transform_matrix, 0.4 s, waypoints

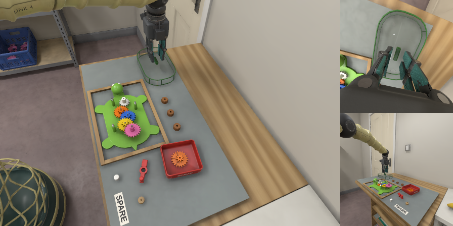R 958 25 91, 1 0 -100, 99 -12 1, 29. Camera 668 -559 594, 32 49 -81, 88 -48 6
matrix: 0.117 0.993 0.005 0.958 0.993 -0.117 0.000 0.025 0.001 0.005 -1.000 0.091; gripper: 0.029

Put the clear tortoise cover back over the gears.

matrix: 0.116 0.993 0.004 0.958 0.993 -0.116 0.000 0.024 0.000 0.004 -1.000 0.069
